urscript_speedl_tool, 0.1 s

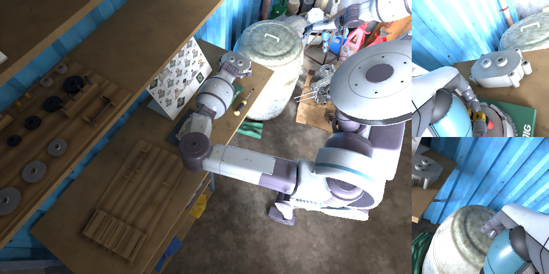R 560 1033 1072, 1 100 0, -68 0 73, 119, tips 21 -14 152, 30 130 154, 6 130 155. L 60 1095 867, 0 100 0, 14 0 -99, 6, tips 25 -39 133, 27 -74 135, 9 -56 79. Base. Camera 1185, -5 90 43, 100 5 0

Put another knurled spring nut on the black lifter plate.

speedl(in_tool([0.000, 0.000, 0.000, 0.00, 0.00, 0.00]), a=5) # right
rq_move(0) # right
set_thumb([0.000, 0.000, 0.000]) # right
set_index([0.000, 0.000, 0.000]) # right
set_middle([0.000, 0.000, 0.000]) # right
speedl(in_tool([-0.003, 0.002, 0.007, 0.00, 0.00, 0.00]), a=5) # left
rq_move(247) # left
set_thumb([-0.007, 0.079, 0.027]) # left
set_index([-0.009, -0.059, 0.033]) # left
set_middle([0.000, 0.000, 0.000]) # left
set_base([0.000, 0.000, 0.00])
